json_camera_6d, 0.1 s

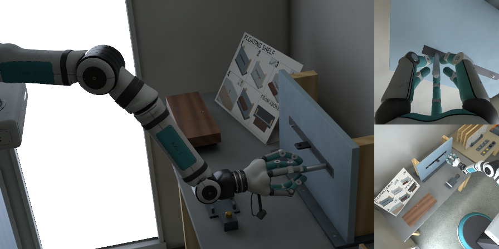R 296 122 1509, 98 -16 14, -21 -84 51, 32, tips 0 -24 146, 23 -8 146, 14 19 146, -14 19 146, -22 -7 146. Base. Camera 1002, -9 -88 -46
{"arm": {"position": [0.296, 0.122, 1.509], "rotation": [-0.030, 0.522, 0.852, -0.210, -0.837, 0.506], "gripper": 0.032, "thumb": [0.000, -0.024, 0.146], "index": [0.023, -0.008, 0.146], "middle": [0.014, 0.019, 0.146], "ring": [-0.014, 0.019, 0.146], "little": [-0.022, -0.007, 0.146]}, "base": [0.000, 0.000, 0.000]}

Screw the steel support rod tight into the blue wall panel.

{"arm": {"position": [0.296, 0.122, 1.510], "rotation": [0.067, 0.837, 0.543, -0.201, -0.522, 0.829], "gripper": 0.031, "thumb": [0.000, -0.023, 0.146], "index": [0.023, -0.008, 0.146], "middle": [0.015, 0.020, 0.146], "ring": [-0.014, 0.020, 0.146], "little": [-0.022, -0.007, 0.146]}, "base": [0.000, 0.000, 0.000]}
